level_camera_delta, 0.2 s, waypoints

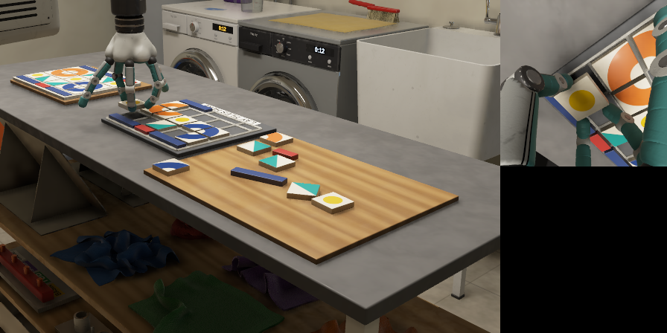R -246 386 1395, 0 100 0, 65 0 -76, 50, tips 0 -34 147, 102 -33 138, 19 26 147, -19 26 147, -102 -33 138. Base. Camera 436, 0 36 93, 100 -1 0

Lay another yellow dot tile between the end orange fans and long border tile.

R499501501500500500485t500503499i500500500m500497499r500497499l500500500
